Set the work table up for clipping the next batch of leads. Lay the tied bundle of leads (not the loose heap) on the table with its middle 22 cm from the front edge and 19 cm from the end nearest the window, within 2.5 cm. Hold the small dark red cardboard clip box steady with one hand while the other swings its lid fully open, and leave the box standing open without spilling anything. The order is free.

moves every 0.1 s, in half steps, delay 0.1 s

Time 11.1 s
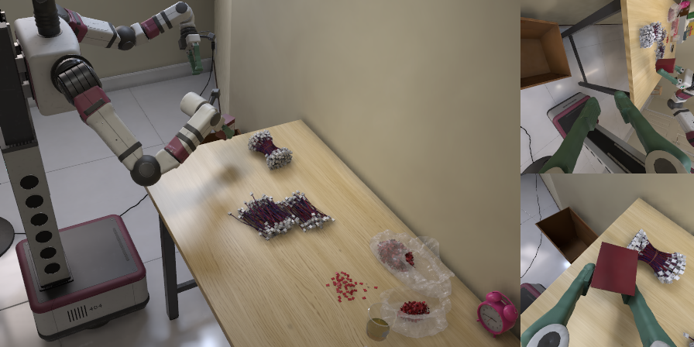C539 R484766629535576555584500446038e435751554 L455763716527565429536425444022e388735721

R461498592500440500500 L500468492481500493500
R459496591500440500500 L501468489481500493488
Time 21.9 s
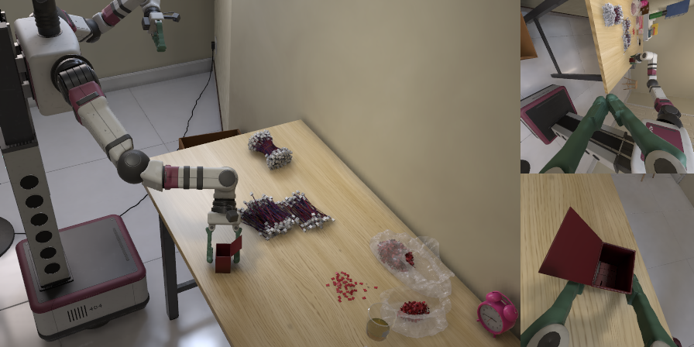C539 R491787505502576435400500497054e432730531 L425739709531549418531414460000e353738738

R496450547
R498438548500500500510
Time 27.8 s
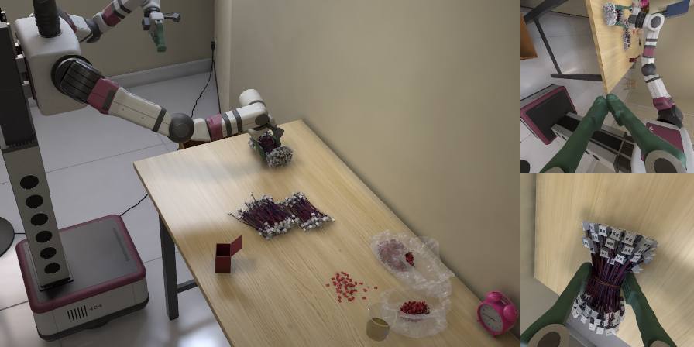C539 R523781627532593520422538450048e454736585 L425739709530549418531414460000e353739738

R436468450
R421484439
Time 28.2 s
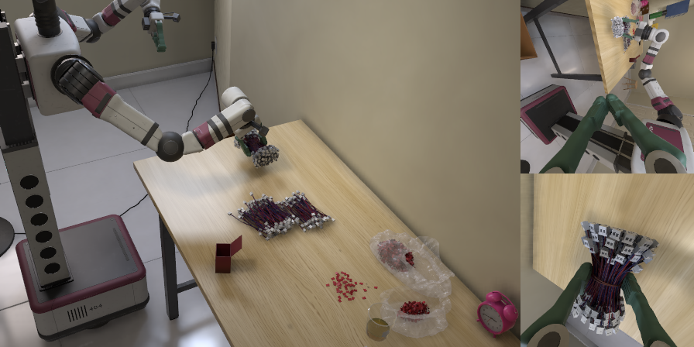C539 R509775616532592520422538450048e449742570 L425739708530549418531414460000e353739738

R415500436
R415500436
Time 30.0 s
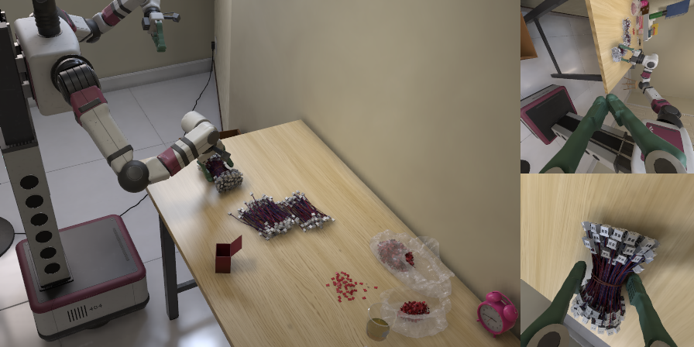C539 R483784596531593520422537450065e429746540 L425739708531549418531414460000e353739738

R493480495
R488460492500500500506
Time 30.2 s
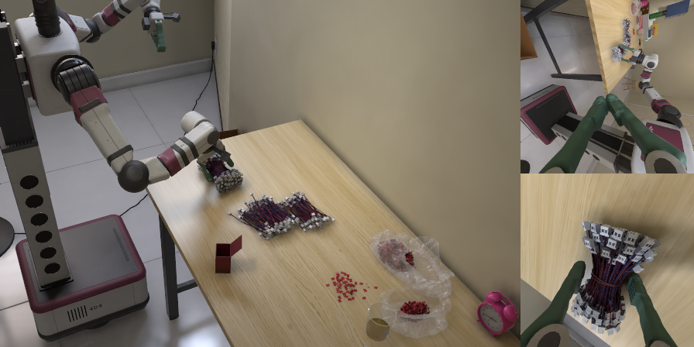C539 R483784596531593520422538450069e429746540 L425739708531549418531414460000e353739738

R484440488
R481426488500500500509
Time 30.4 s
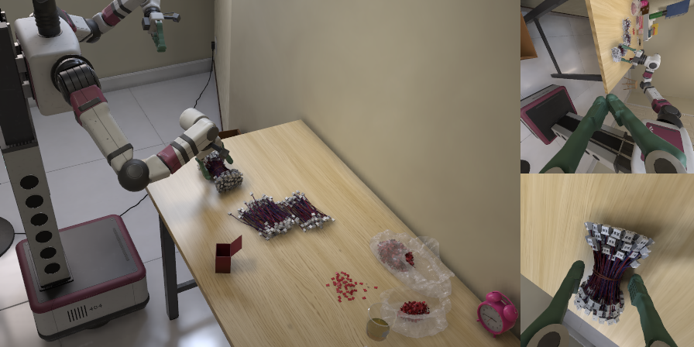C539 R482780595532593520422538450074e430742537 L425739708531549418531414460000e353739738

R483418491
R489418494500500500505
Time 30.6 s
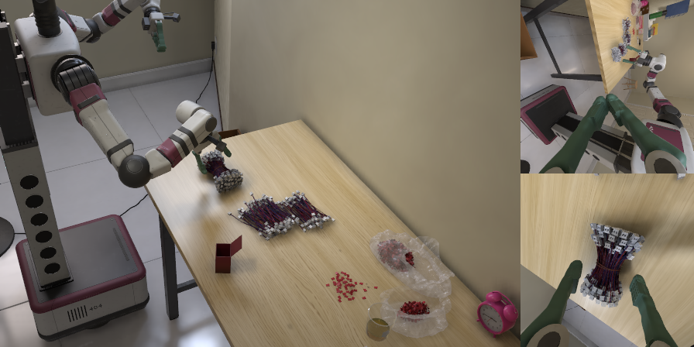C539 R480772594532593520422538450080e431735534 L425739708531549418531414460000e353739738

R493436495
R494458497
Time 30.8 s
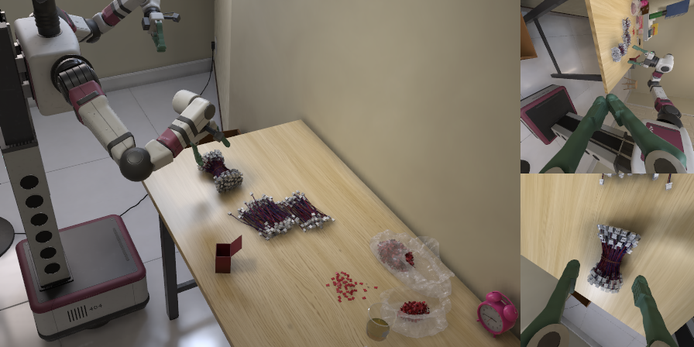C539 R478762593532593520422538450085e434727531 L425739708531549418531414460000e353739738

R499480499
hold
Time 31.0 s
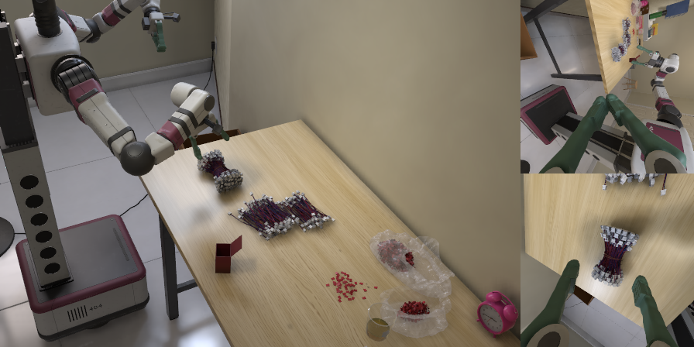C539 R477758593532593520422538450085e435722530 L425739709531549418531414460000e353739738

hold
R500500500
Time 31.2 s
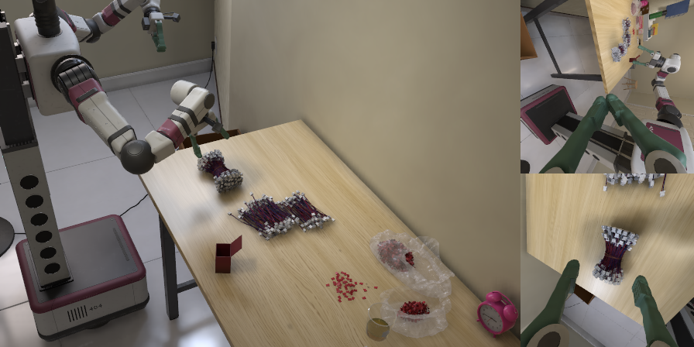C539 R478757593532593520422538450085e435722530 L425739708531549418531414460000e353739738

hold
hold
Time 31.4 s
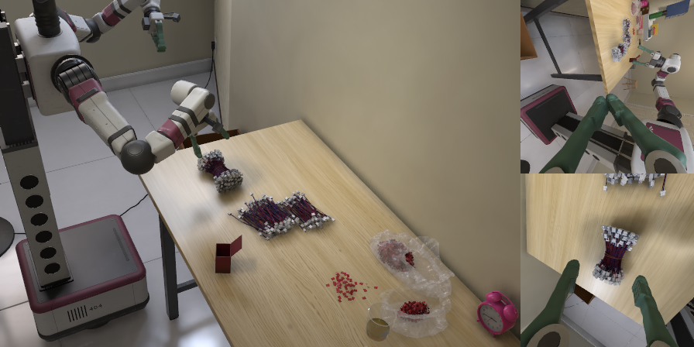C539 R478757593532593520422538450085e435722530 L425739708531549418531414460000e353739738

hold
hold
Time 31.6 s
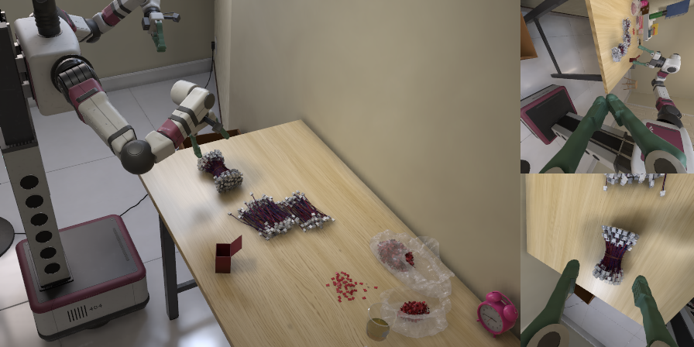C539 R478757593532593520422538450085e435722530 L425739708531549418531414460000e353739738

hold
hold
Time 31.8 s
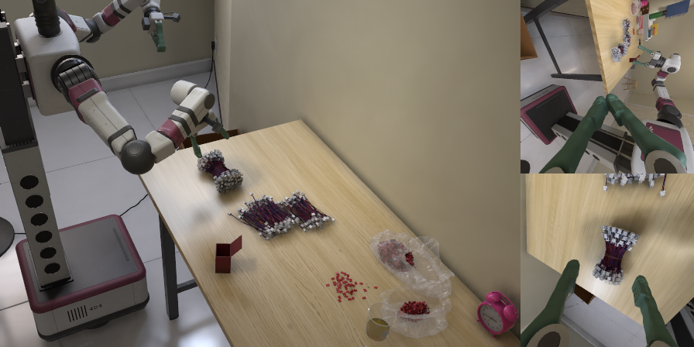C539 R478757593532593520422538450085e435722530 L425739708531549418531414460000e353739738

hold
hold
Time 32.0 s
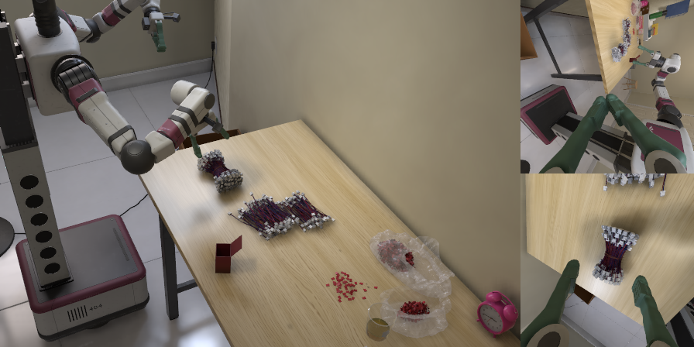C539 R478757593532593520422538450085e435722530 L425739708531549418531414460000e353739738

done
